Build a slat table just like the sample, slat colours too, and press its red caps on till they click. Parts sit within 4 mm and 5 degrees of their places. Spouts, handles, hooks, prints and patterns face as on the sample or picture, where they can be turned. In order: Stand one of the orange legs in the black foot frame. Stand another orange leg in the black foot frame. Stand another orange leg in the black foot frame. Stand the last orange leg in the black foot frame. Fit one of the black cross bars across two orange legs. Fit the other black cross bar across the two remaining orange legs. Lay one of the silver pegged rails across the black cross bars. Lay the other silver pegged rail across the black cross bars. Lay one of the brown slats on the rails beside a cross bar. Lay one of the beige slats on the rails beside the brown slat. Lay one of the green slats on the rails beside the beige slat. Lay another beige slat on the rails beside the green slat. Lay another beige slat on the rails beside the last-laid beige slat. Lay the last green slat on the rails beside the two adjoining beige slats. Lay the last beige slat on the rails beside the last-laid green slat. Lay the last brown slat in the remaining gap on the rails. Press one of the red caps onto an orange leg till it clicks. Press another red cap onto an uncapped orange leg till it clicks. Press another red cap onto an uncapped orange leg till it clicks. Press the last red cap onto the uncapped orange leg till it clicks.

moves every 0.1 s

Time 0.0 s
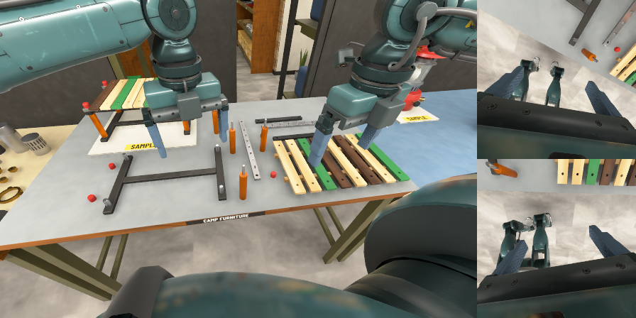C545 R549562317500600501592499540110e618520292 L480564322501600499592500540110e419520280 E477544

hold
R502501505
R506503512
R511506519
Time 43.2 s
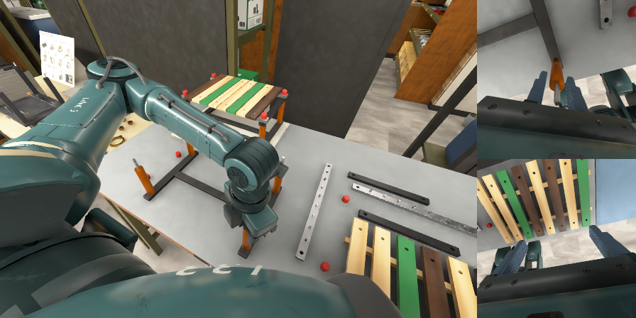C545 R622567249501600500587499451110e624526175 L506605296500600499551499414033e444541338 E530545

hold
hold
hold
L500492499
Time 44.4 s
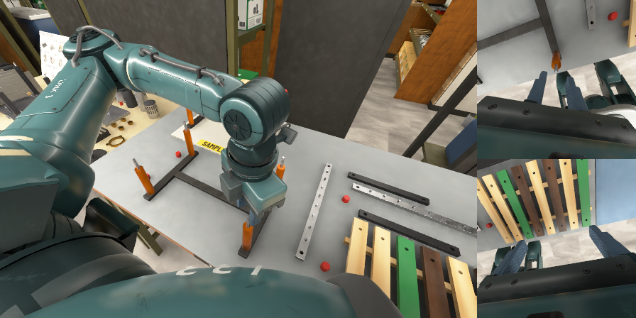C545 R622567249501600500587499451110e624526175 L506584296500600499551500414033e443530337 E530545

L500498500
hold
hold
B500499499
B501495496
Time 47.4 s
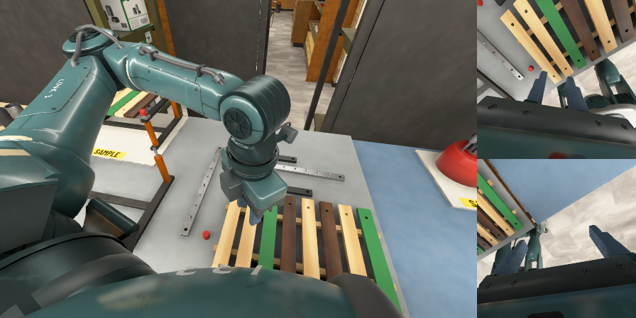C545 R622567249501600500587499451110e624526175 L506584296499600499551500414033e443529337 E530545

L504511517500507500500
L506517527500511500500
L508520535500514500500
L510523541501516500500
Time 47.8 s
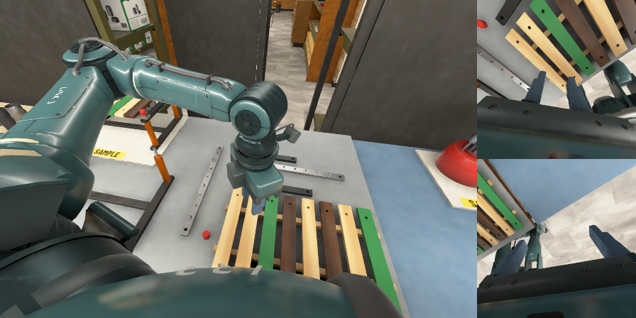C545 R622567249501600500587499451110e624526175 L509590307500600499537499407037e439535337 E530545

L510524543501518500500
L510524544500519500500
L511523544500519500500
L511522544501518500500e506507501
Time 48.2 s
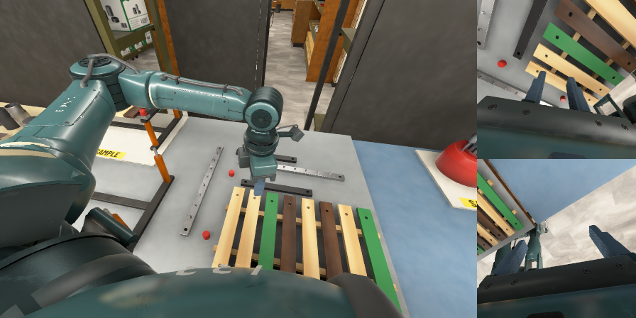C545 R622567249501600500587499451110e625526175 L513601326500600498511499401037e439540337 E530545

L511520542501517499500e507505501
L510517537500516499500
L508515531500514500500
L506510524501511500500
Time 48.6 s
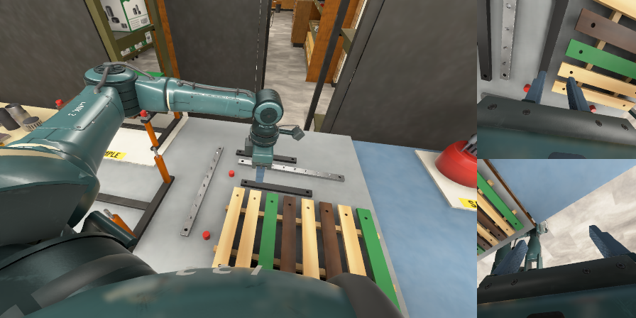C545 R622568249501600500587499451110e625526175 L517609342500600498488498401037e442544338 E530545

L505507516501507500500
L503503509
L501501503500501500500
hold
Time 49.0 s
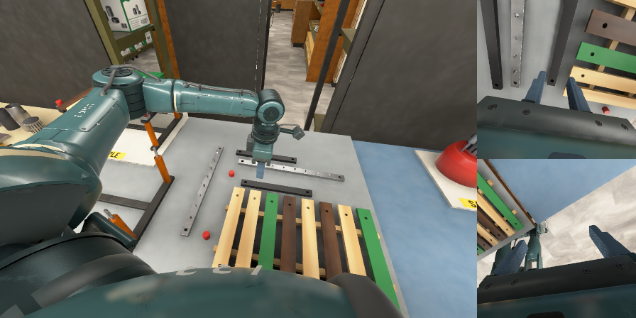C545 R622568249501600500587499451110e624526175 L518611347500600499481499402037e444545338 E530545

hold
L507504499
L514510498
L521516496
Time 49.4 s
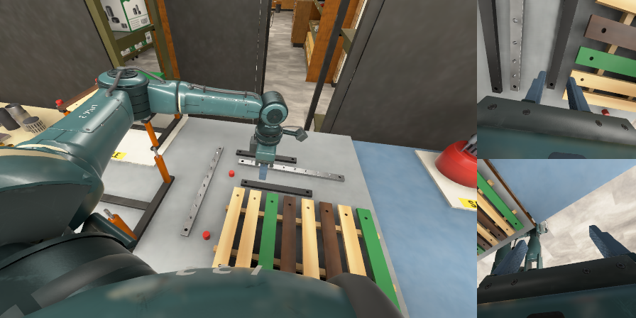C545 R622568249501600500587499451110e625526175 L521613346500600499481499402037e447546338 E530545

L525520495500500499500
L523522496
L518523497
L511521498e515507499
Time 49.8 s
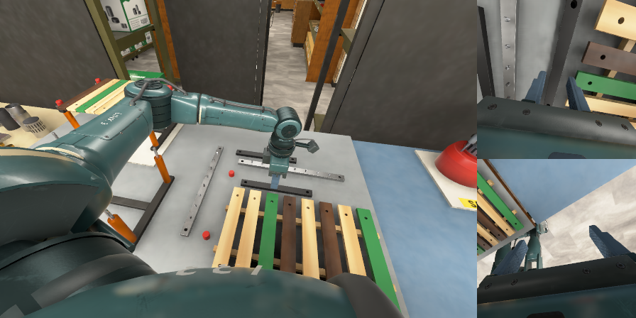C545 R622568249501600500587499451110e624526175 L531622344501600499481499402037e457551338 E530545

L504519499e507506499
L500515500
L500512499
L500506500
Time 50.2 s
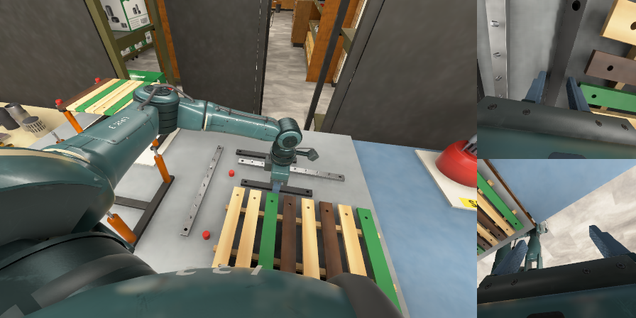C545 R622567249501600500587499451110e625526175 L532629344501600499481499402037e459553338 E530545

hold
hold
L500500500500500500463
hold
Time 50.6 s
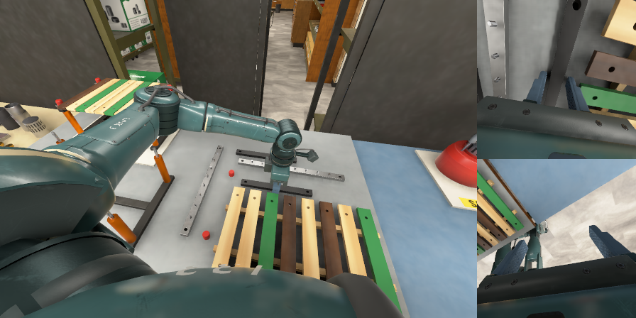C545 R622567249501600500587499451110e624526175 L532629344501600499481499402030e459554338 E530545

L500500500
hold
hold
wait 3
L500490500
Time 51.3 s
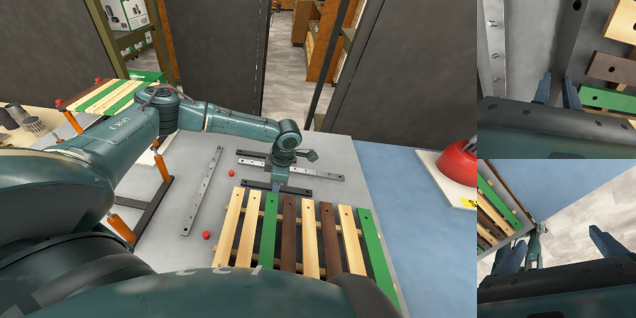C545 R622567249501600500587499451110e624526175 L532629344501600499481499402021e459554338 E530545

L498480501
L489473504500495500500
L478472507500490500500
L468475510500486500500
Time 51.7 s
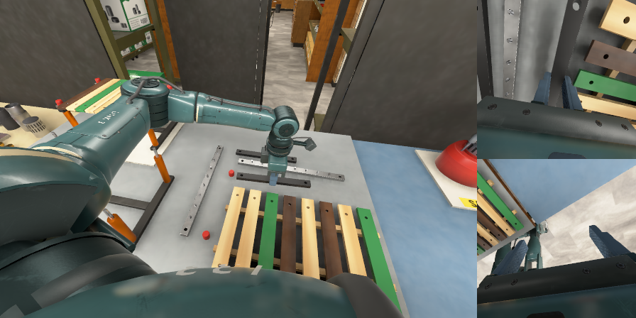C545 R622567249501600500587499451110e624526175 L527619346501600499488499401021e453549338 E530545

L461479511500484500500e463485499
L458482510500482500500
L458483509500482500500
L459483506500482501500
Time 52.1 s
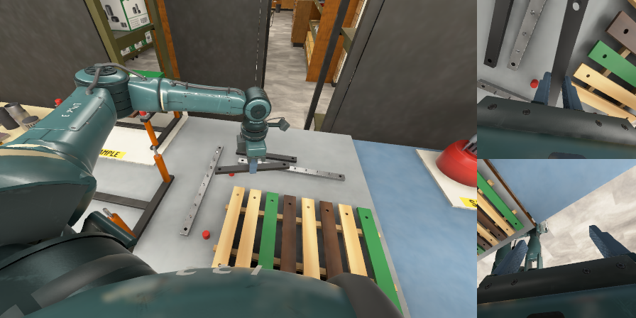C545 R622567249501600500587499451110e624526175 L510610350501600500514499401021e436543337 E530545

L459484504499482501500
L460483502500481500500
L461483500500482500500
L461484497500482500500
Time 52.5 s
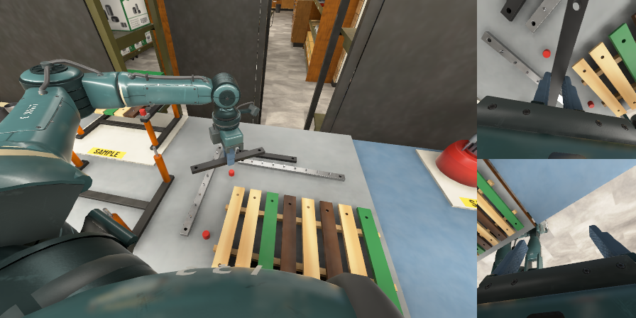C545 R622567249501600500587499451110e624526175 L493603351501600500540499409021e419541331 E530545

L461484495500482500500
L461483493500482500500
L462483491499482501500
L463483489499482501500
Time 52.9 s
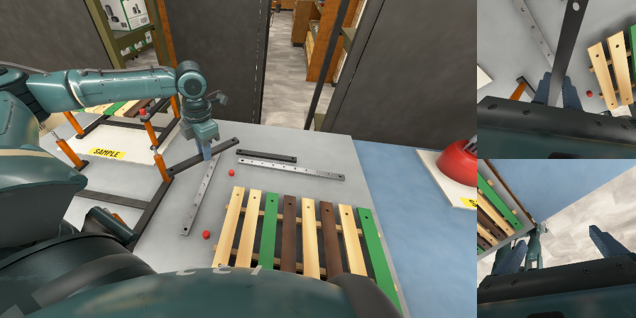C545 R622567249501600500587499451110e624526175 L476596348501600500564499423021e405539321 E530545

L463483488500482500500
L463484485500482500500
L464484483500482500500
L464484481499482500500
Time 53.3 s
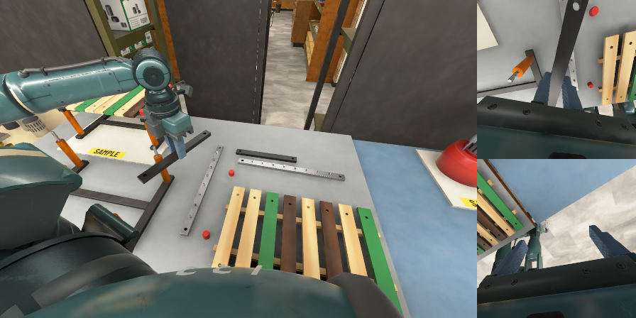C545 R622567249501600500587499451110e624526175 L460589342501600500582499443021e392539307 E530545

L465485479499482500500
L465489476500482500500
L467493475500483500500
Re500499500 L471497477499485500500e485508462
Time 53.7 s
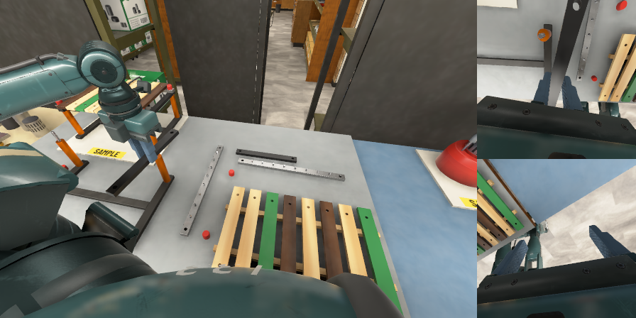C545 R622567249501600500587499451110e624526175 L445584332502600500594499467021e382540290 E530545

L476501481499487501500
L484507487500491501500
L492511493500496500500
L498508498
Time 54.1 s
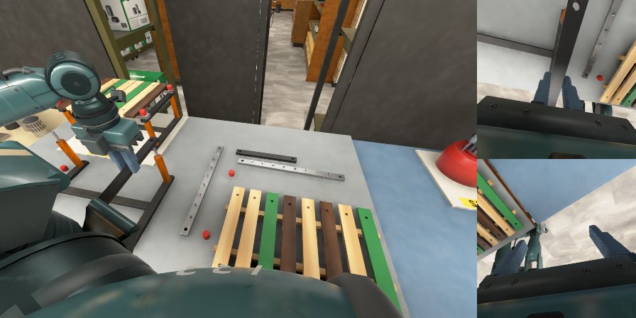C545 R622567249501600500587499451110e624526175 L438586326501600500598499480021e379543279 E530545

hold
hold
L500499500
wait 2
L500500500
L500501501
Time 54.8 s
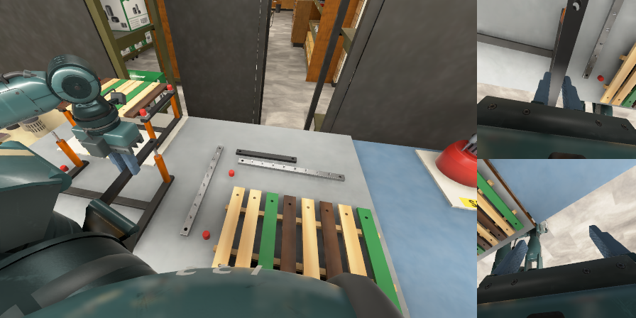C545 R622567249501600500587499451110e624526175 L437587325501600500598499480021e379543278 E530545

L500503501
L500504500
L500505500
L500506500
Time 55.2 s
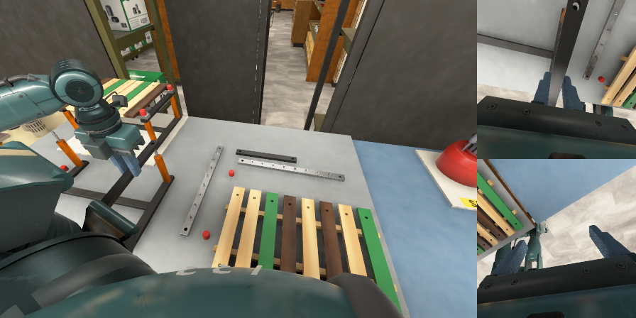C545 R622567249501600500587499451110e624526175 L438589326501600500598499480021e379542278 E530545

L500506500
L500505500
L500505500
L500506500
